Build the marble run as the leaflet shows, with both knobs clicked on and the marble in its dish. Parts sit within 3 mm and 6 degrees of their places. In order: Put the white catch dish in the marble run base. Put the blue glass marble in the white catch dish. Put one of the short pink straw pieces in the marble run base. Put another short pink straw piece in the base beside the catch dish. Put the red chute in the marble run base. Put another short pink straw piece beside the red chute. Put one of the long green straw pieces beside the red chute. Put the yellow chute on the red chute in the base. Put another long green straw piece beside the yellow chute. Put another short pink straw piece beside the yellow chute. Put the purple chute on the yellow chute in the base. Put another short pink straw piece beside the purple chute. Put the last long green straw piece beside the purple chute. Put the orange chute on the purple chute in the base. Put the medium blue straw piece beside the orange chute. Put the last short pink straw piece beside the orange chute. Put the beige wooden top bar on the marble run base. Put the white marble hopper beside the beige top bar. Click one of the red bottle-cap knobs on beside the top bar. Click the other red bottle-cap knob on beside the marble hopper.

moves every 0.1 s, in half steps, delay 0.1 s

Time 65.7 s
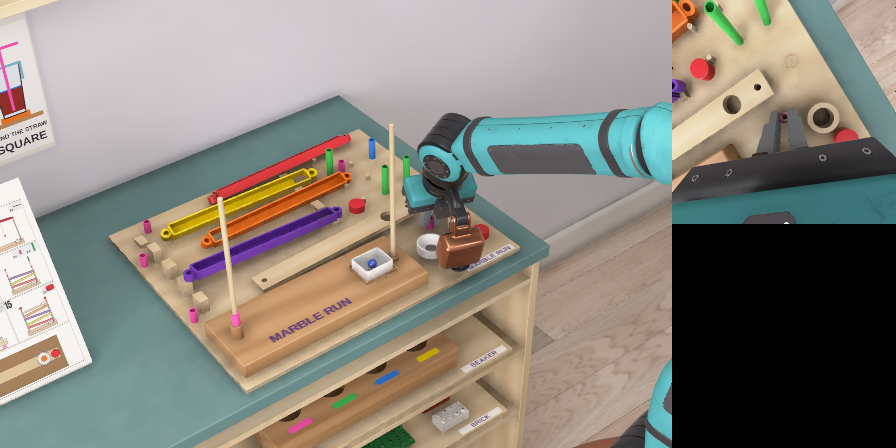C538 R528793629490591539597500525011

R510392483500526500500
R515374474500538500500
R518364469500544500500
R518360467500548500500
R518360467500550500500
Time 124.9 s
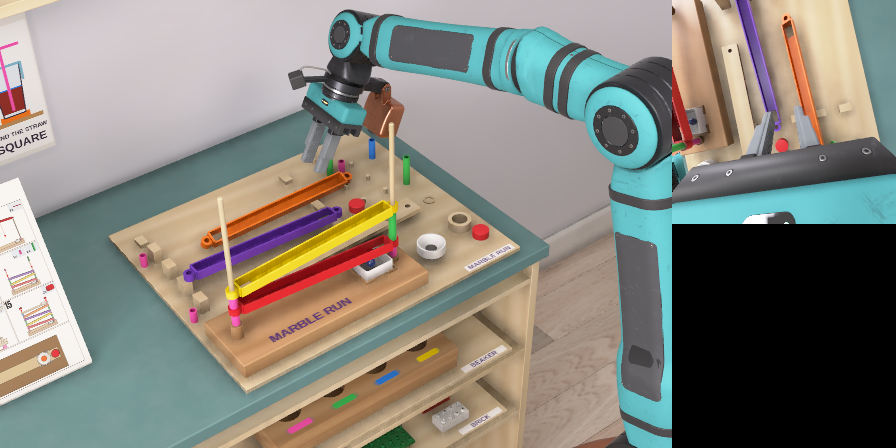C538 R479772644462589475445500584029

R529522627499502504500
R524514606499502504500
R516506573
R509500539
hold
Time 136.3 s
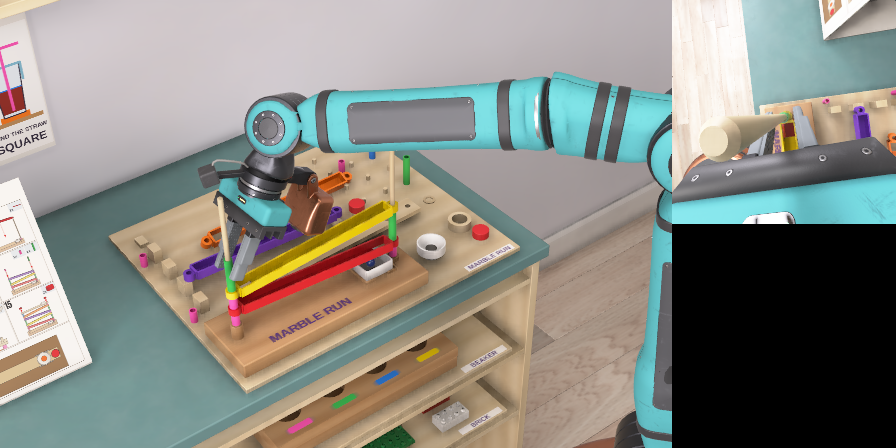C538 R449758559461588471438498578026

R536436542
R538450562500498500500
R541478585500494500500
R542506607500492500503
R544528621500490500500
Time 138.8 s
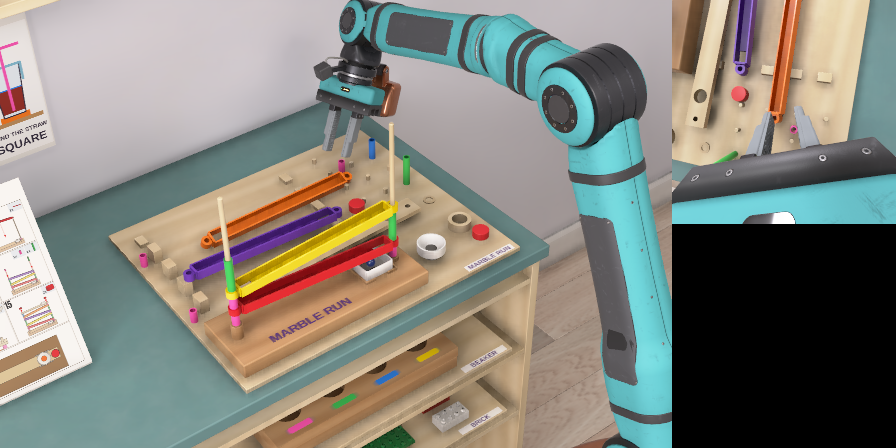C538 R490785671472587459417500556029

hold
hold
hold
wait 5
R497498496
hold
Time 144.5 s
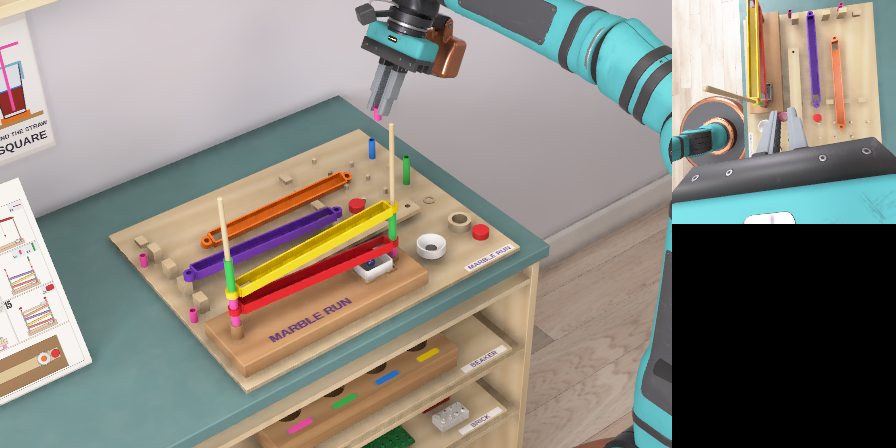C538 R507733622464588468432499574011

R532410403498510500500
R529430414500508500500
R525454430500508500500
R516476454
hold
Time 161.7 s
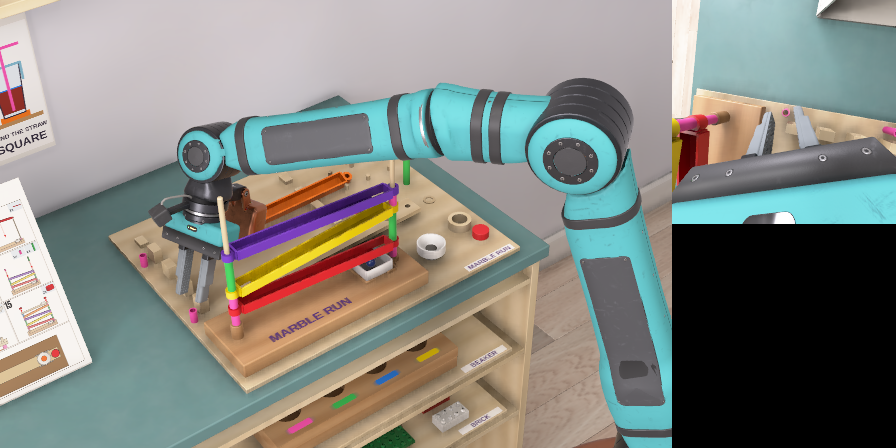C538 R431785576478592466417500555028

hold
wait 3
R502510500
R502524500
R502534500
R502536500
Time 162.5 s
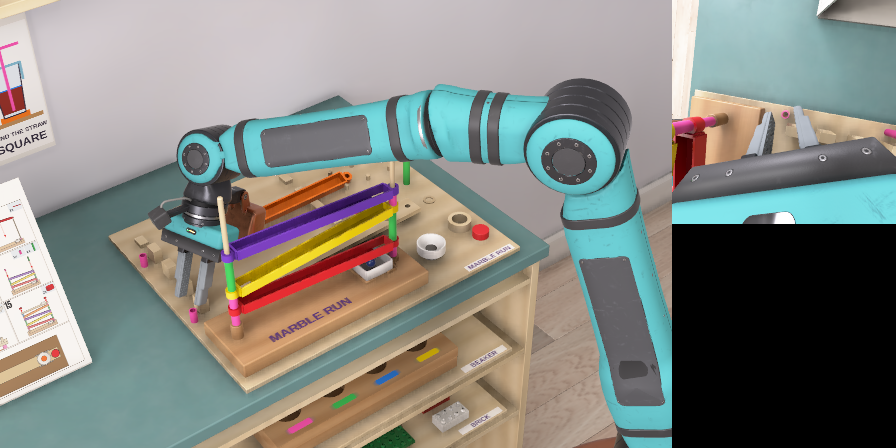C538 R430788576478591466417500555028

R504534499
R504530499
hold
R502508500
hold
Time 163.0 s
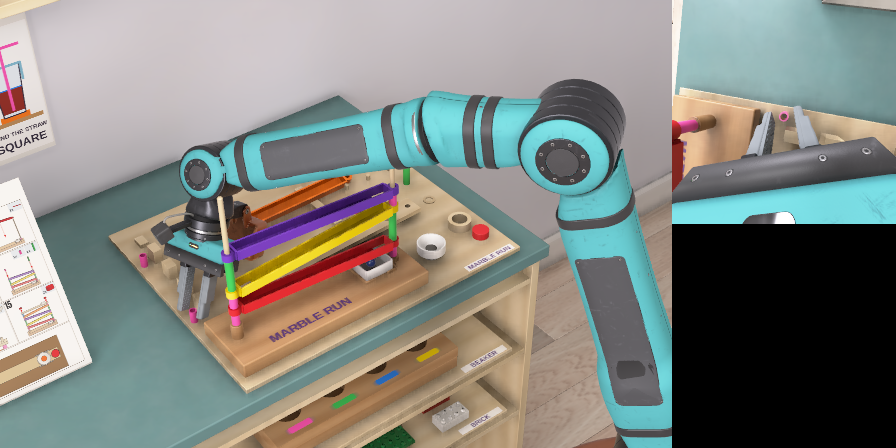C538 R430794576478591466417500555028

hold
R502498500500500502481
hold
hold
R504498499500500500497
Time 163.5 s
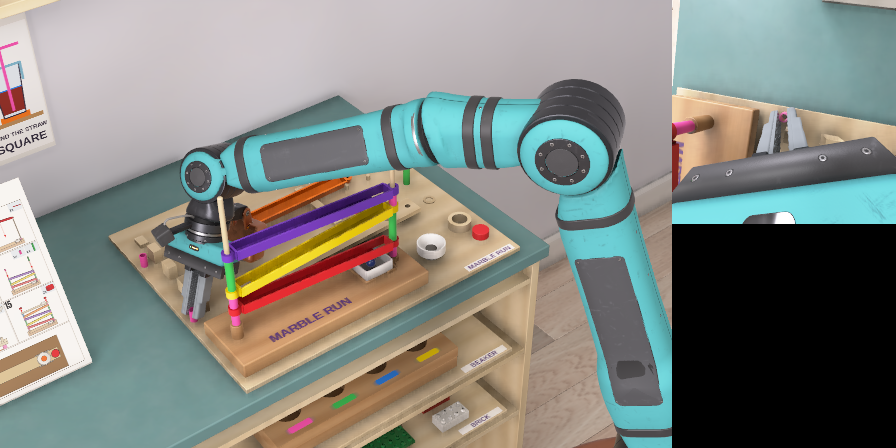C538 R430794576477591466417500555011

hold
R502496500500500500497
R502496500500500500504
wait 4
R502476500
R504452499
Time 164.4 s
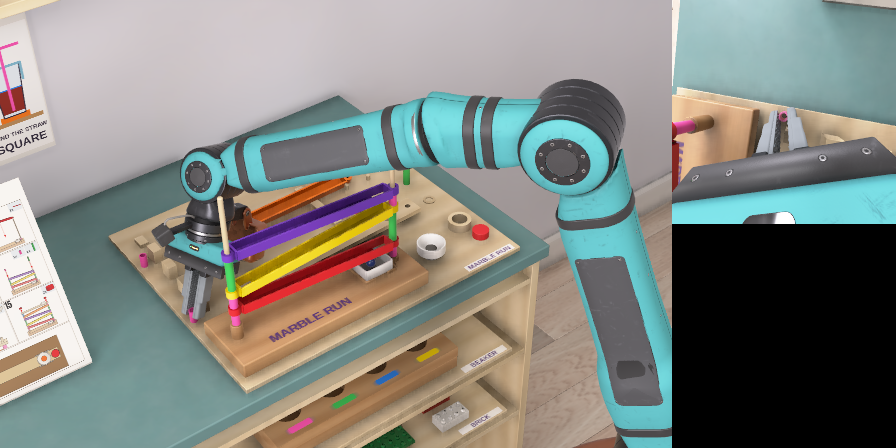C538 R431794576477591466417500555011

R511418494
R519394489
R526376482
R530368480
R531364478500502500500
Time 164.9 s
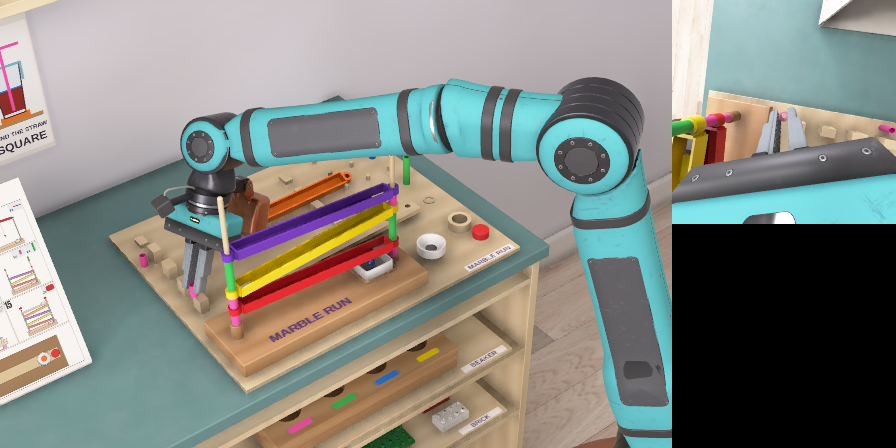C538 R434775574477591466417500556011

R531362478500506500500
R532360480500510500500
R532360480498514500500
R532360480498518500500
R532360480498522500500
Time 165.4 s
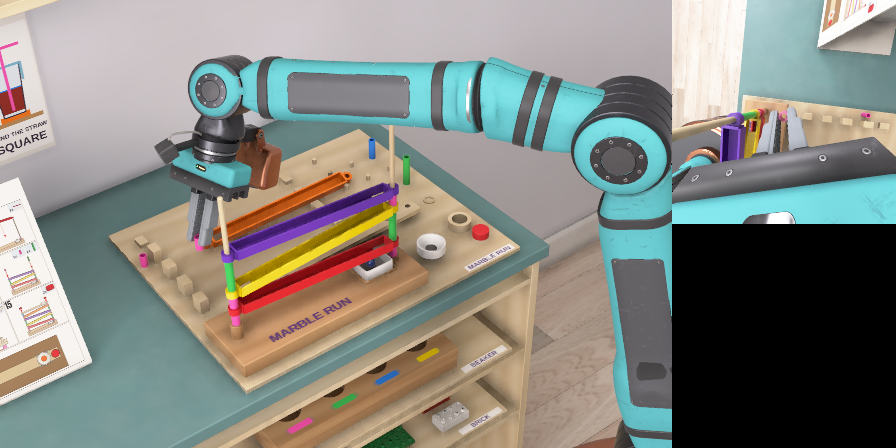C538 R439748570475591468421500561011

R530360480500522500500
R532362480500522500500
R537376477500522500500
R544396470500520500500
R550428467500516502500
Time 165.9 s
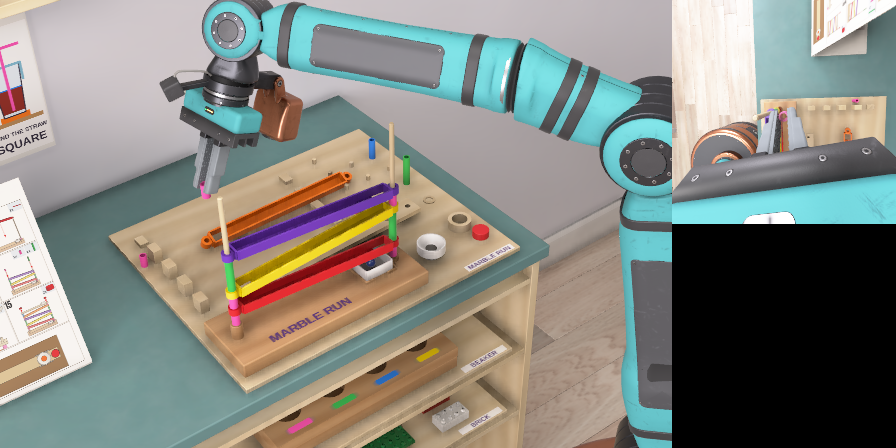C538 R445723566471592472431500573011

R548456467500512502500
R537480477
hold
hold
hold
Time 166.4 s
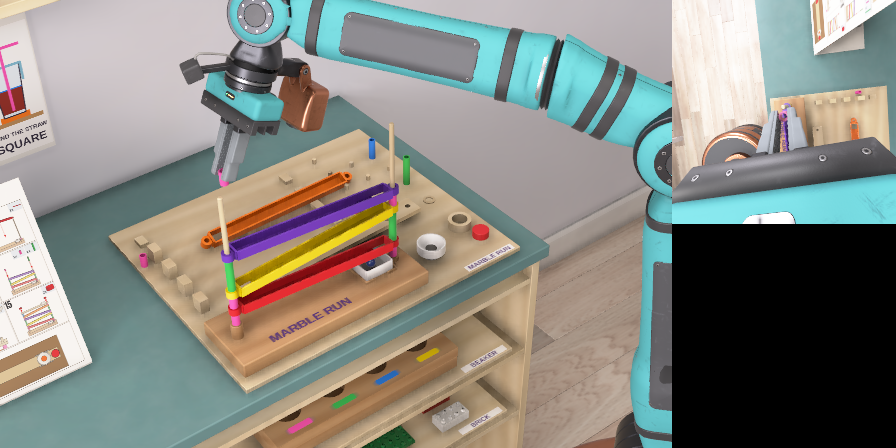C538 R451718561469591474435500576011

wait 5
R497502494
R495508491
R491512489
R491512489
R495512491
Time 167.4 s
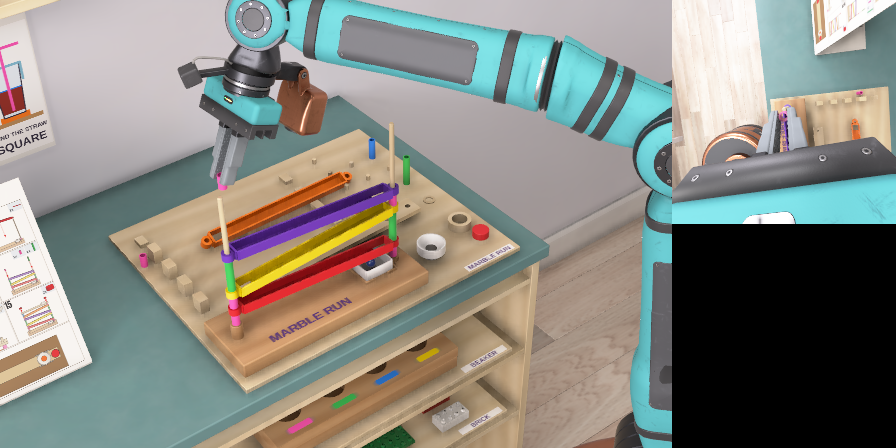C538 R450720560469591474435499576011

R499514494
R502518498
R502522500
R502536500
R502550500
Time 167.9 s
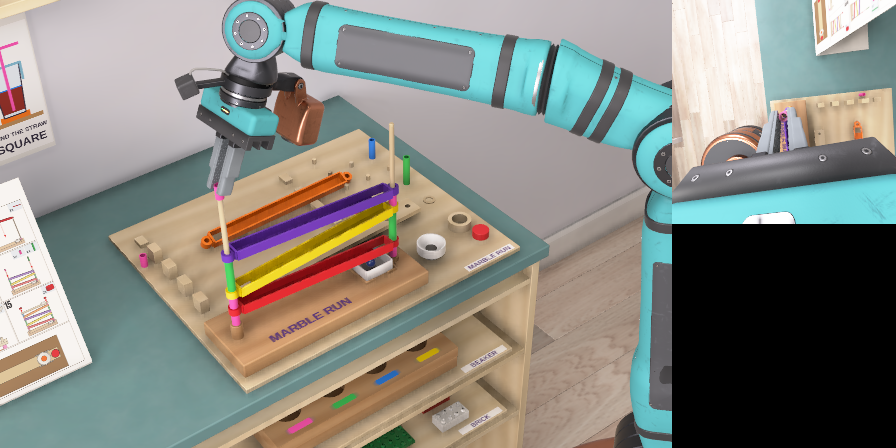C538 R449724559469591474435500576011

R504572497
R502588500
R502592498
R502586500
R502566500
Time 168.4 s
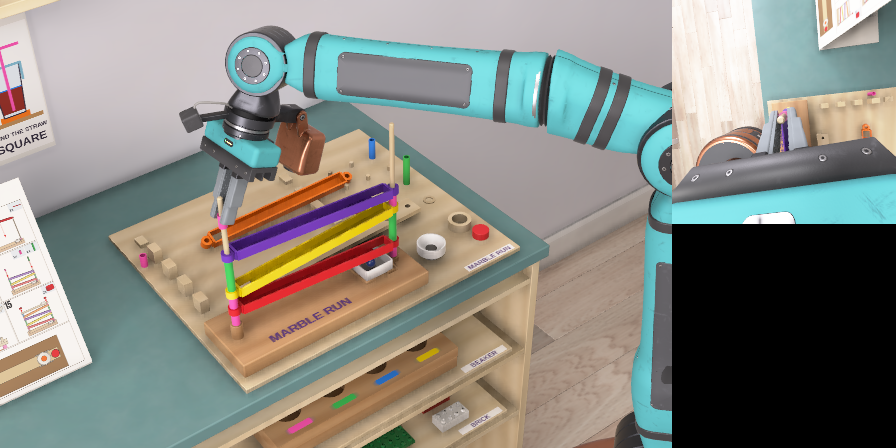C538 R449739559469591474435500576011

R502546500
R502526500
hold
hold
hold
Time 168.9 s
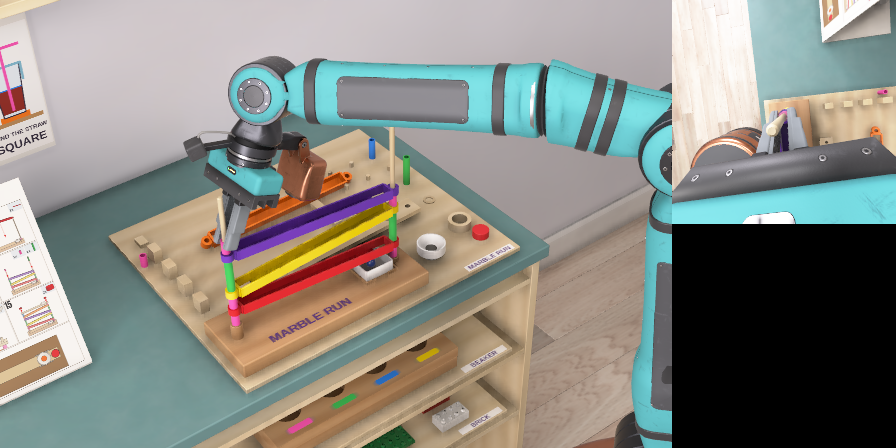C538 R449747559469591474435499576011

hold
R502498500500500502515
hold
hold
R504496499500500500500
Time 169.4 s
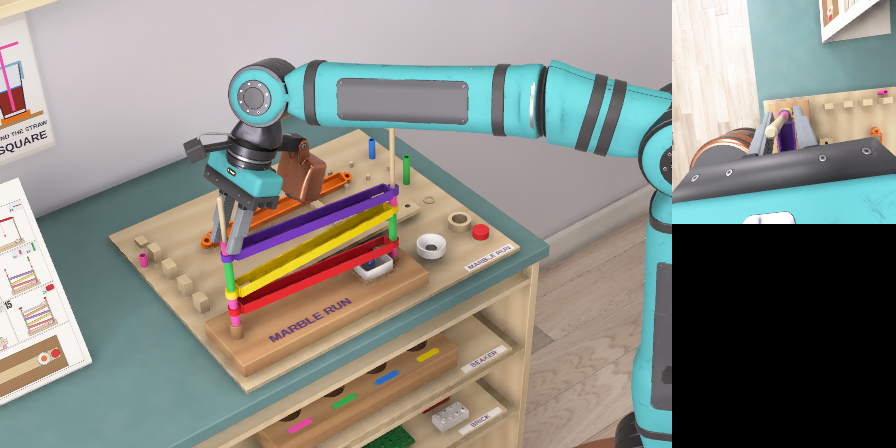C538 R449747559468591474435499576026

R504492501
R511474509
R521452519
R533438534
R545440551
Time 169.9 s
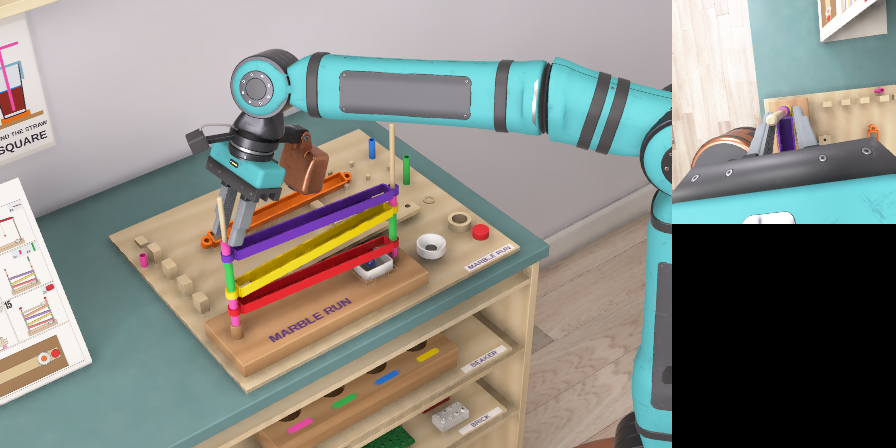C538 R451742562468591474435499576026

R556466571500502500500
R568496590500504500503
R574522605
R579538613500506500500
R580546617
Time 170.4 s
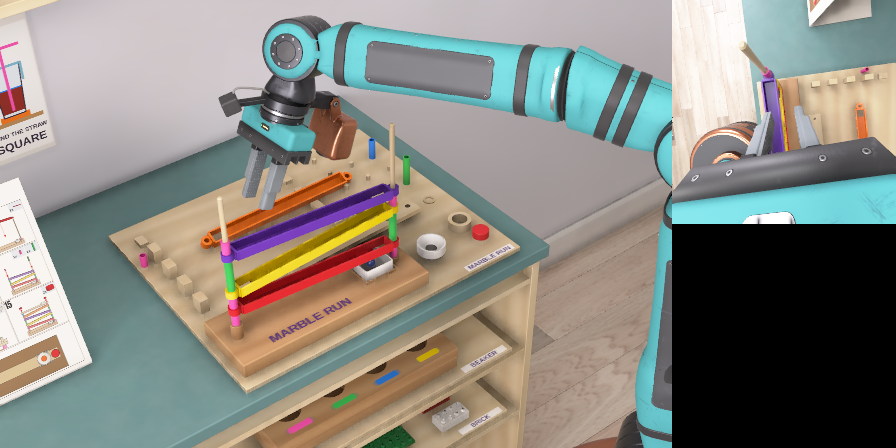C538 R462740576468591474436499577029

R582550616500506500500
R582552616
R582552616502506498500
R582552618502506498500
R582552618
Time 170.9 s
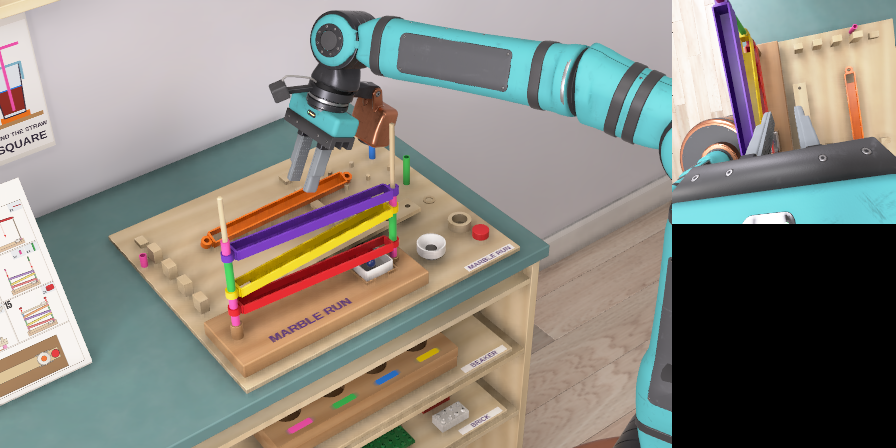C538 R479751602467591475439500580029

R582552618502504500500
R582552616502504500500
R582550616502506500500
R580550617502506498500
R580550619500506498500
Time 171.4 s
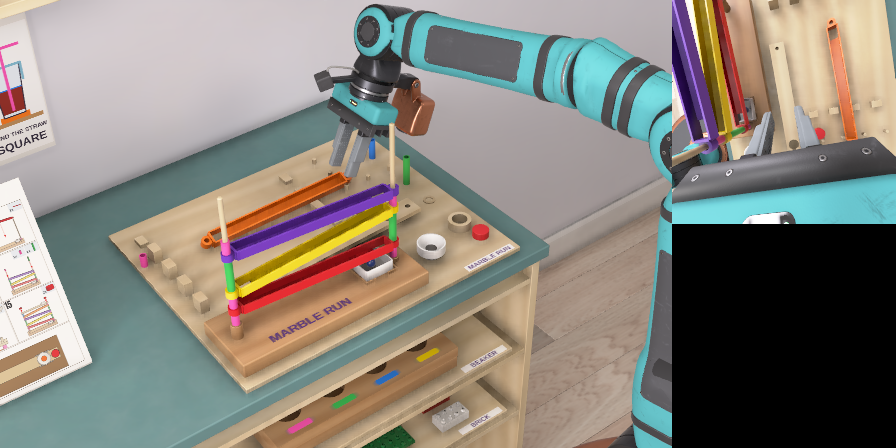C538 R494761624466591476442500581029

R580548619500506498500
R582548618
R582548618502504500500
R580546617502504500500
R575544613502506498500
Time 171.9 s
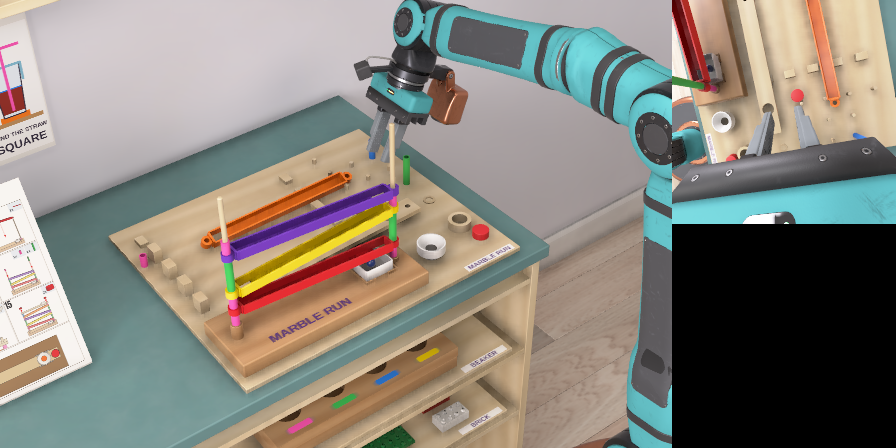C538 R508770645465591477444500583029

R565536596
R550528574
R532516544
R517508522
hold
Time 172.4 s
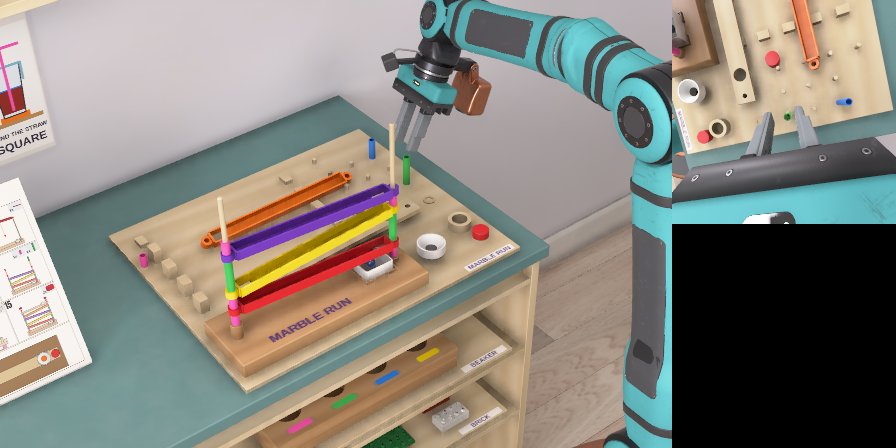C538 R519776661466591478446500584029

hold
hold
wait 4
R497498496
hold
hold
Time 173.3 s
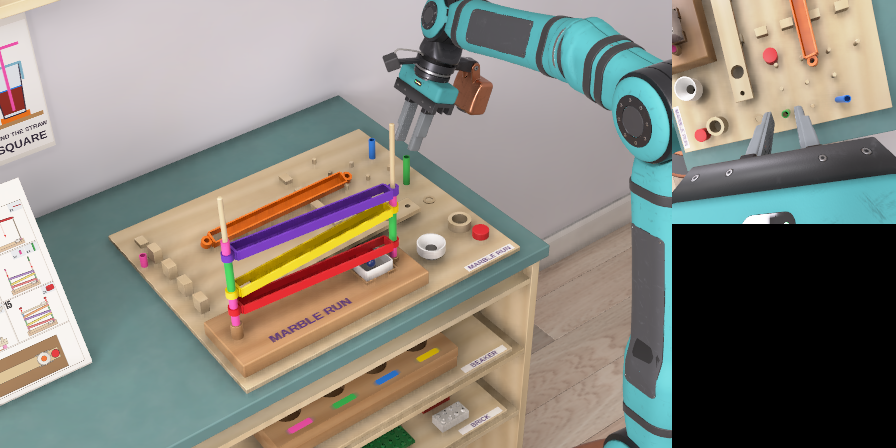C538 R519777662466591478446500584029

hold
hold
R500516498
R499536496
R499550496
R500552498
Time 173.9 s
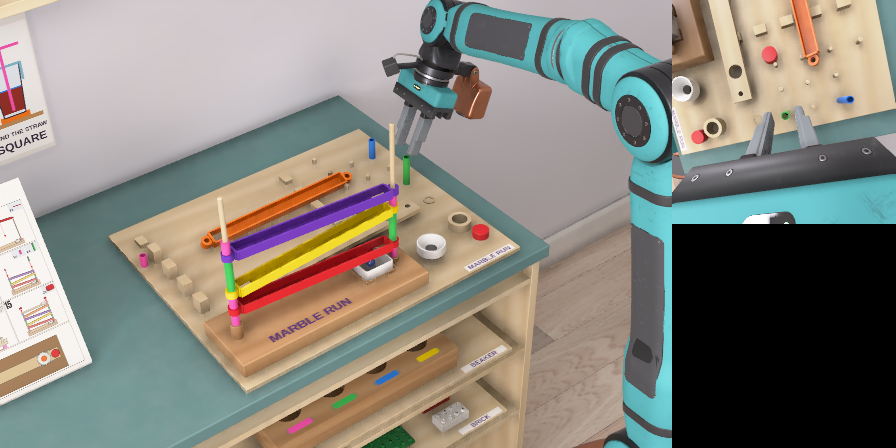C538 R519780662466591478446500584029

R502546498
R502540498
R502526498
R500514498
hold
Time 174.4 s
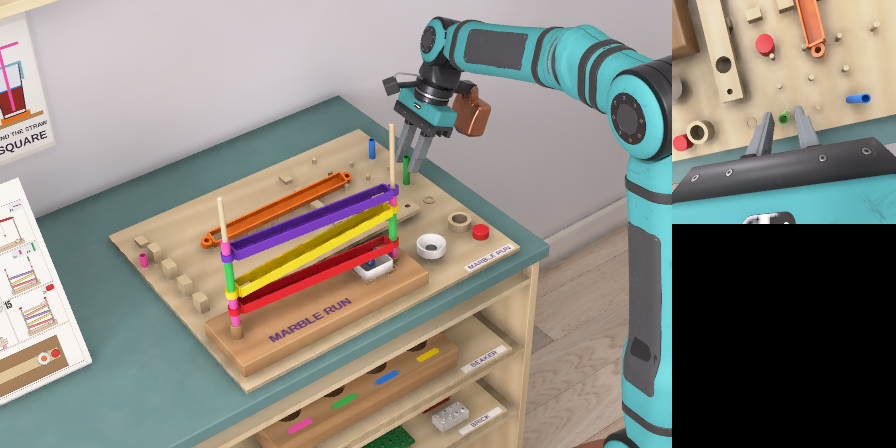C538 R519788661466591478446500584029

hold
R500498498500500500479
hold
hold
hold
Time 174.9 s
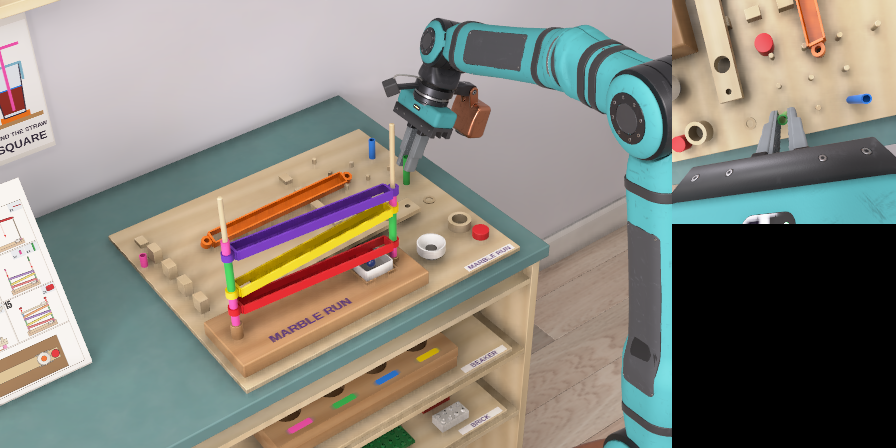C538 R519789661466591478446500584011

hold
R502498498500500502497
R502498498500500502497
R502498498500500500497
R500498498500500500504
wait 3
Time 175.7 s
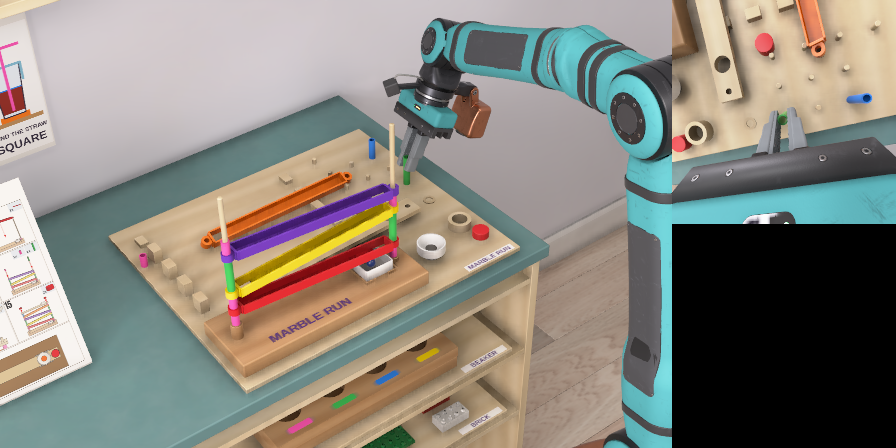C538 R519789661465591478446500584011

hold
R500476498
R499452494
R499424478
R496406456500502500500
R496392436
R494384424
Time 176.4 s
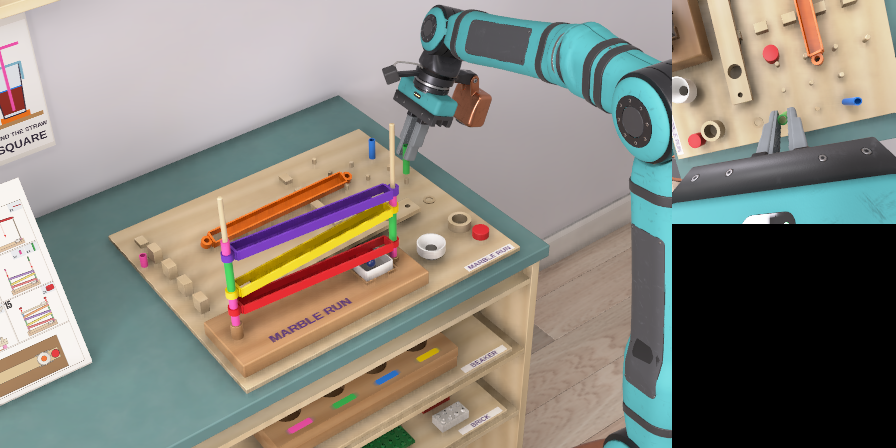C538 R519780659465591478446500584011

R493382416
R491384412500502500500
R490384411
R492384408
R492386406
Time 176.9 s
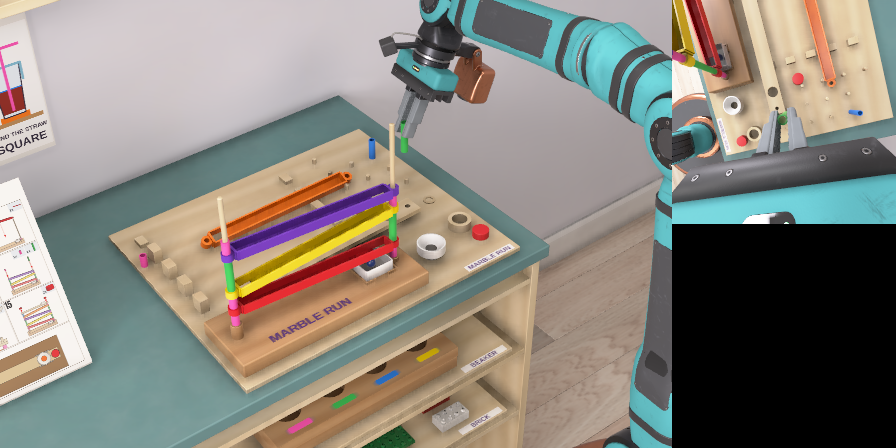C538 R517756642465591479448500585011

R492388404
R492388404
R492388404498502500500
R492388404
R492388404
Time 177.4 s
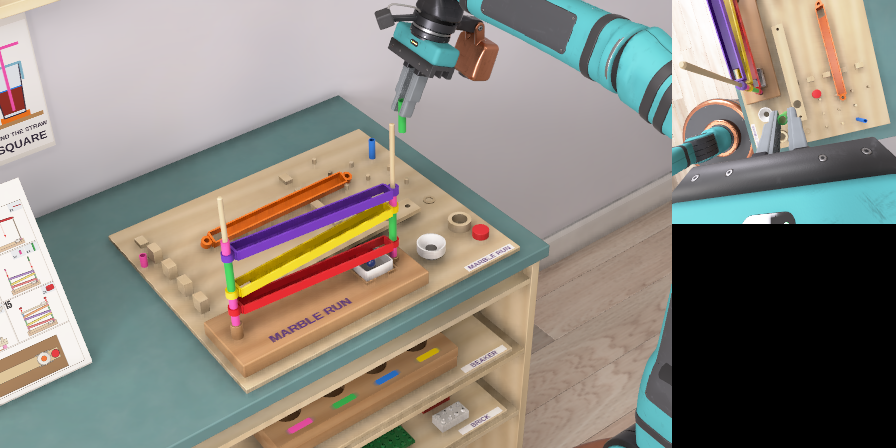C538 R515734624465591479449500586011

R492392406
R492398410
R494422420
R495446432500502502500
R498470454
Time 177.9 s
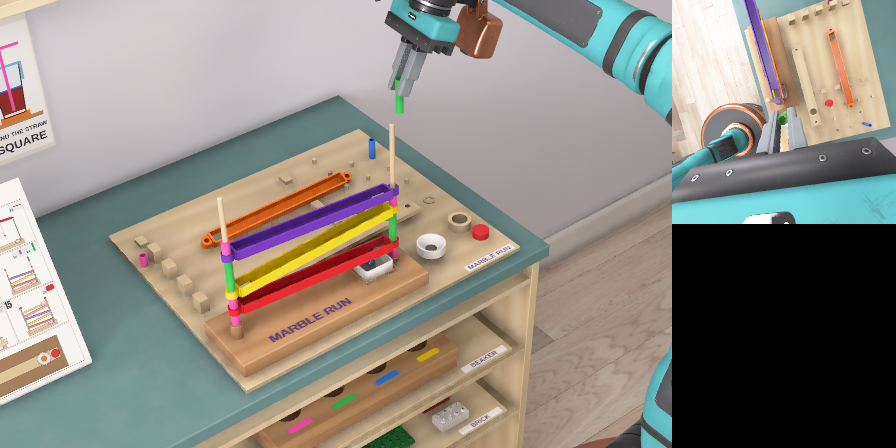C538 R513716608465591479449500586011

hold
hold
hold
hold
hold
hold
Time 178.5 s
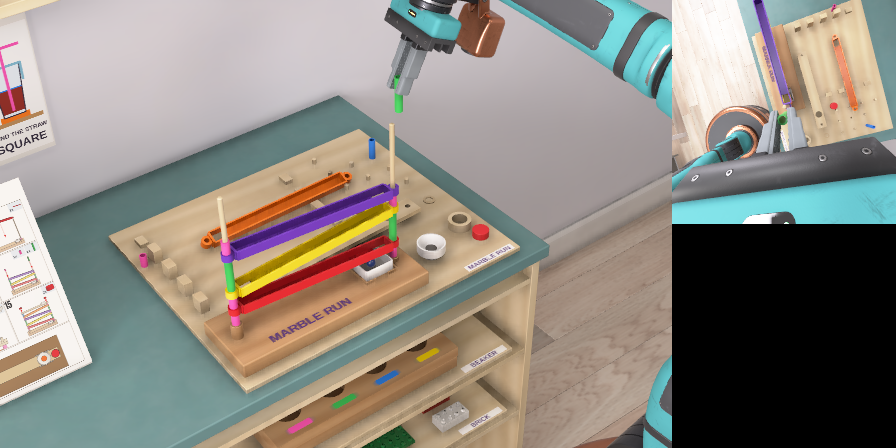C538 R513712603464591480450500587011

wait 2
R495504495
R489510489
R484512486
R486514486
R491516491
R495518495
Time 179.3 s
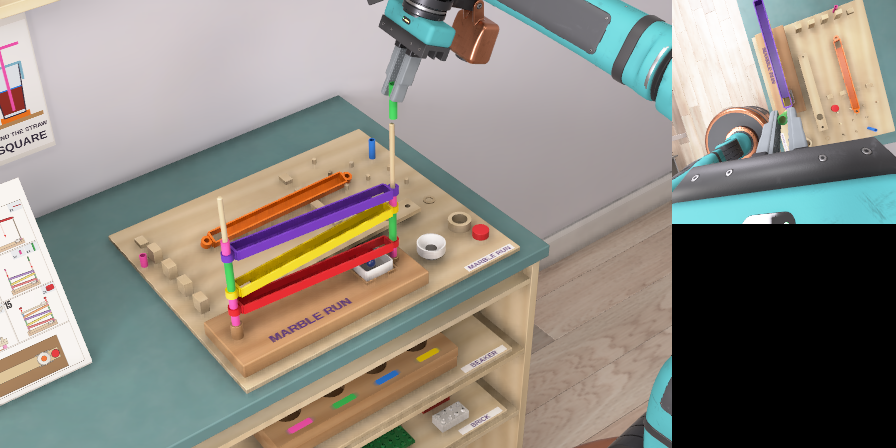C538 R510715601465591480450500586011

R499522496
R502526498
R502544498
R502566500
R502588500
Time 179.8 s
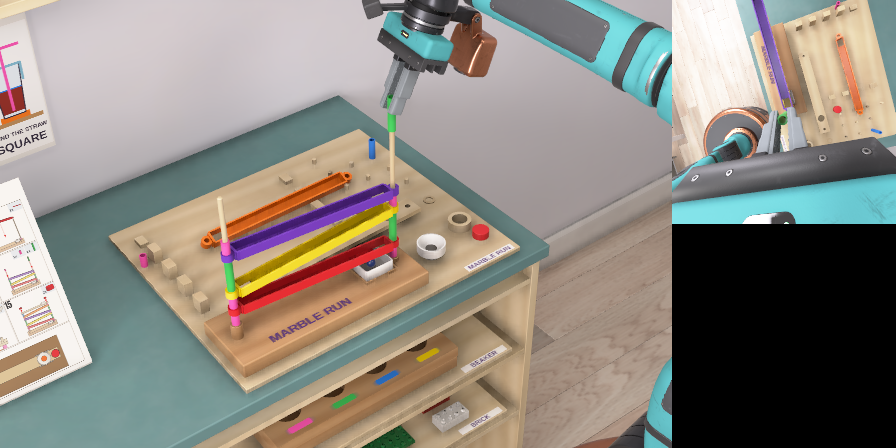C538 R510721601464591480450500587011

R502604500
R502606498
R502600500
R502578498
R502554500
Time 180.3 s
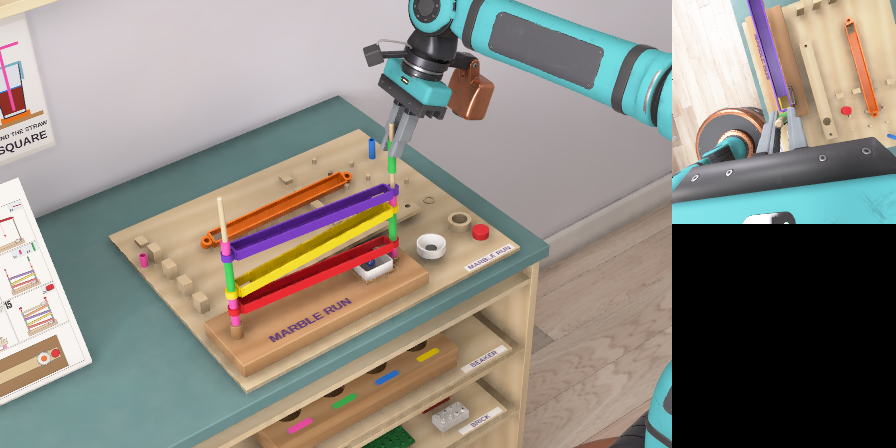C538 R510742601464591479450500586011

R502530498
hold
hold
R502506500
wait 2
R502500500
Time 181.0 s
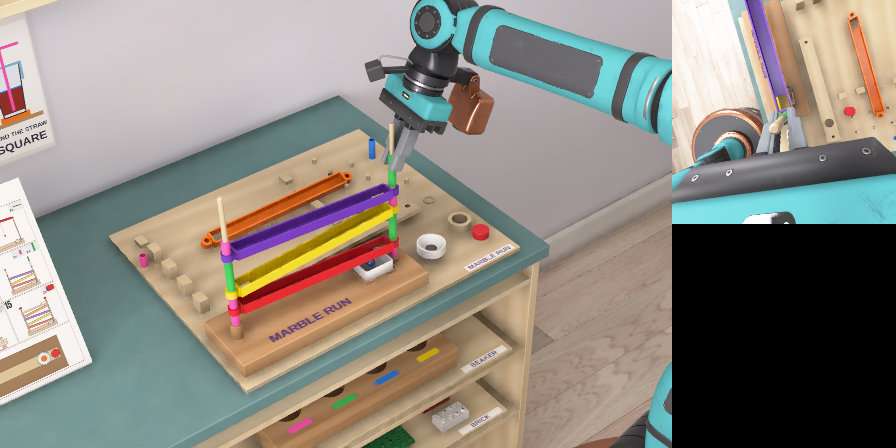C538 R510745601463591479450499586011

R502494500
hold
hold
R502496500
R502500500
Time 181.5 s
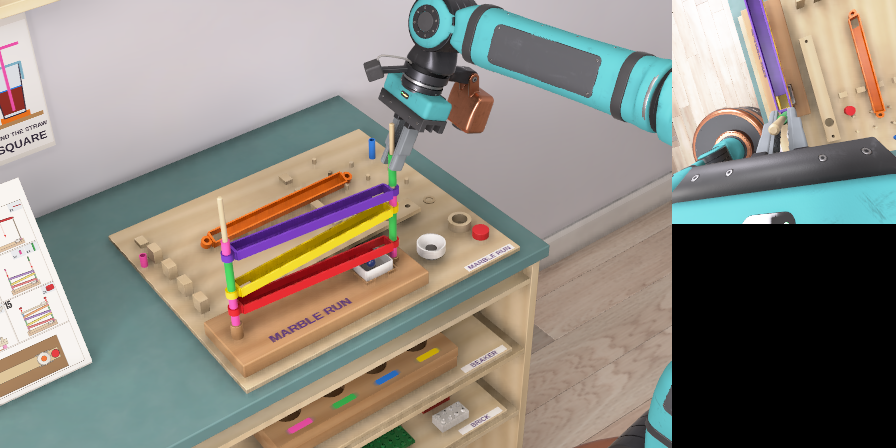C538 R510745601465591479450500586011

R502504500
R502508500
hold
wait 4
R502504498502500498500
R502500498
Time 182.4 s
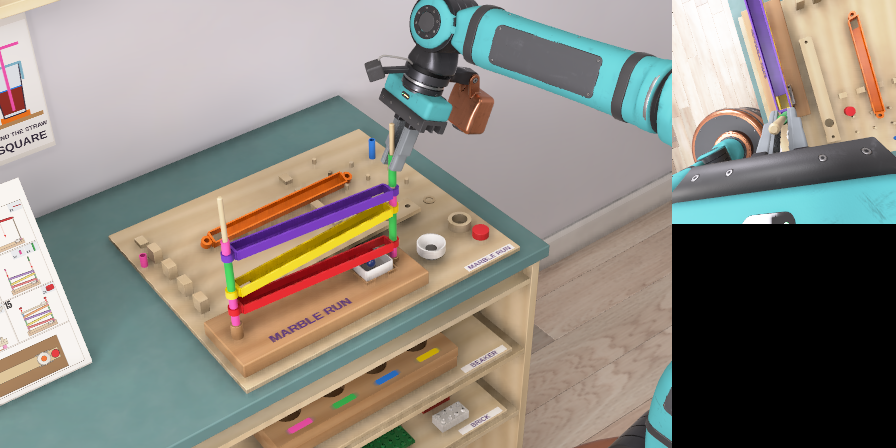C538 R510745601464591479450500586011

R502496498501500496500
R502494498501500496500
R502492498
R502494498
R502498500502500500500
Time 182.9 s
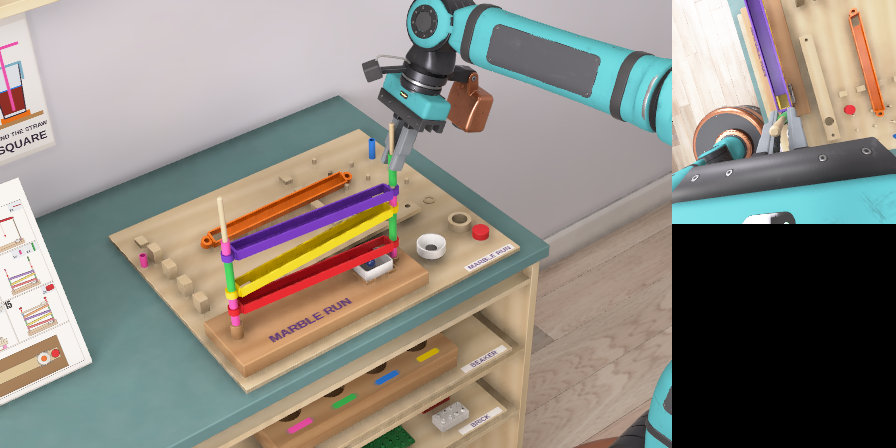C538 R510744601466592480450500587011

R502504500
R502506500
R502508500
hold
hold
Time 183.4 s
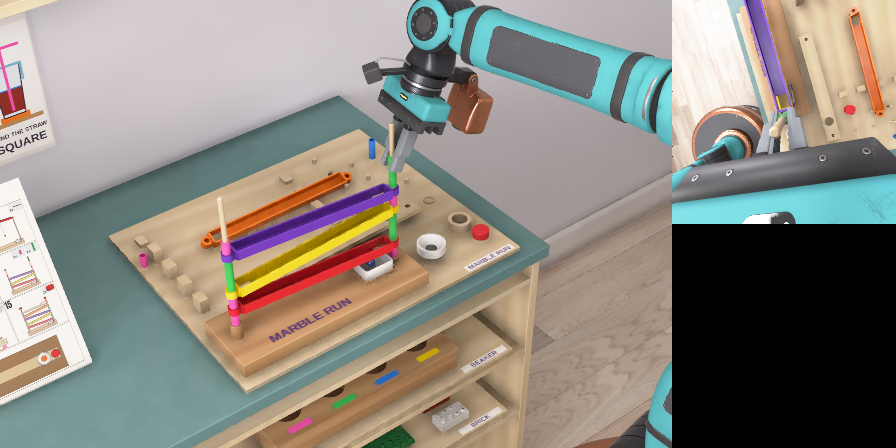C538 R510745601466592480450500586011

hold
hold
hold
R502498500500500500515
hold
hold
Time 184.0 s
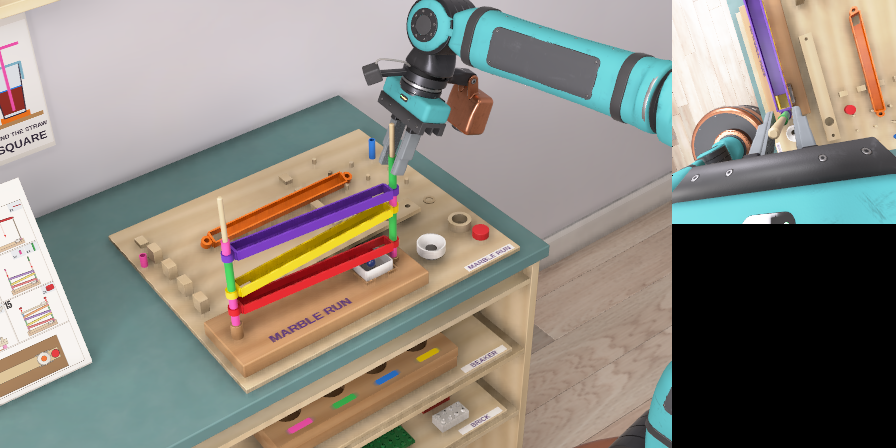C538 R510746601466592480450500587026

R502498498
R506488501
R515466508
R523448519502500500500
R524438531
R512448549506500497500
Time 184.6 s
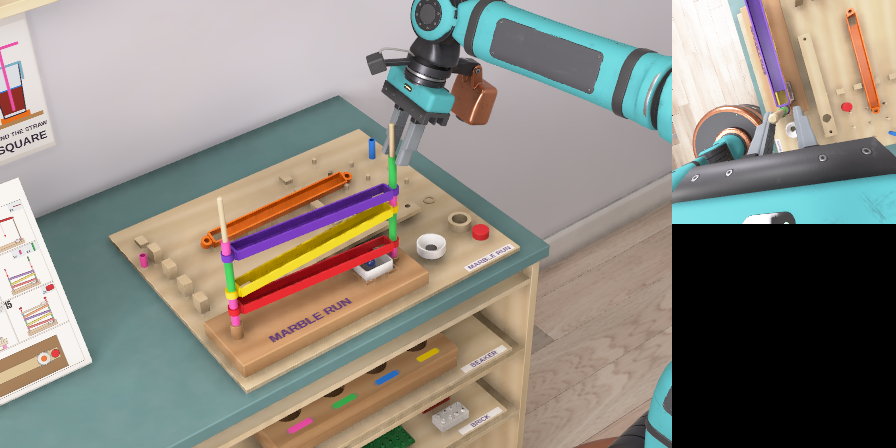C538 R513740603466592481450499586026

R489466570511498494500
R461490584517498492500
R436512585523498491500
R419536571525498491510
R406558549527498490500
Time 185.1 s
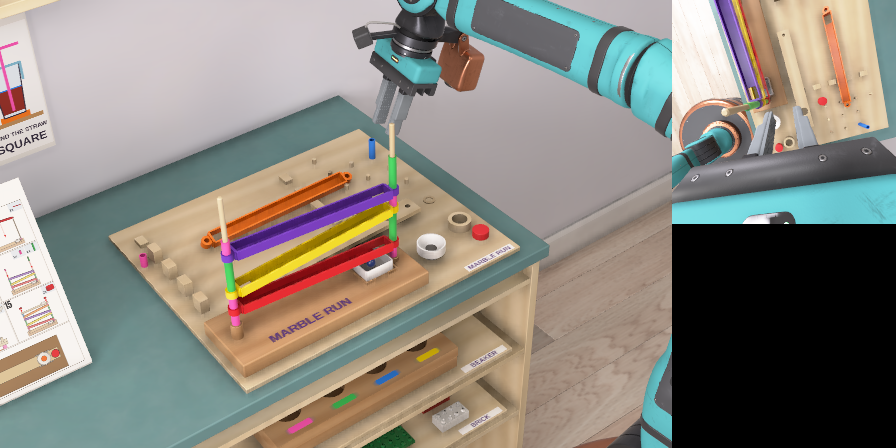C538 R507737617470595489449494586026

R399576527527498490500
R395584514527500490500
R394588508527500492500
R394590508527500492500
R394592510527500492500
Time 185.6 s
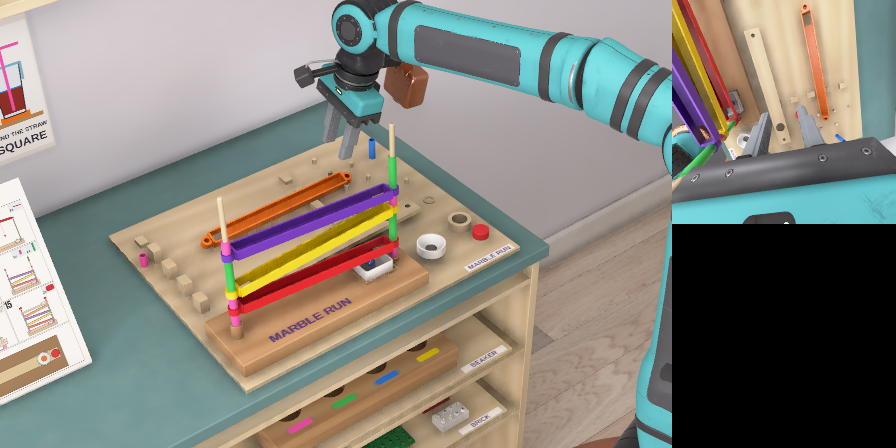C538 R487752623477597506447483583036

R395592514527500492500
R397592517527502492500
R400592521527502492500
R404592525525502493500
R407590528526502495500
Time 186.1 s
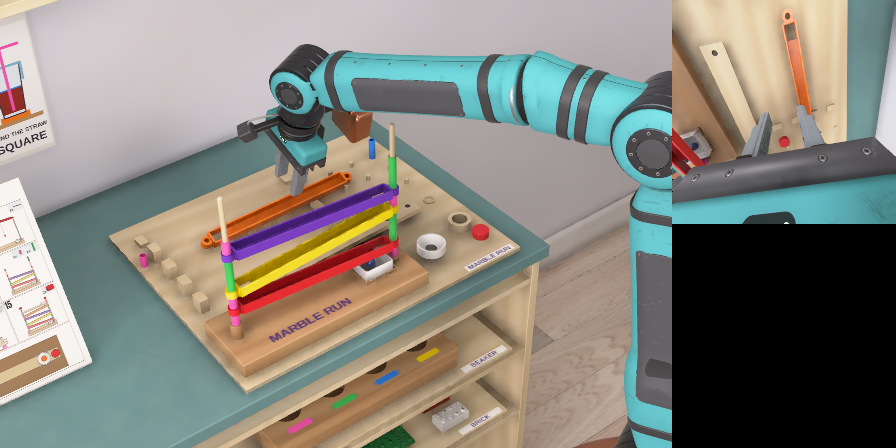C538 R467771626483596523446471579036

R419580527524502495500
R434566523518502496500
R456544516514502498500
hold
hold
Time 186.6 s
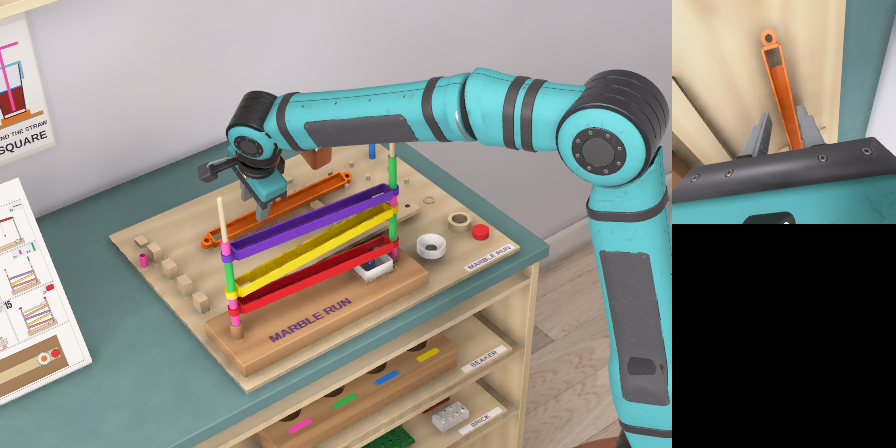C538 R453785631488593536446464576036

hold
hold
hold
R502498500
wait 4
R504496501
hold
hold
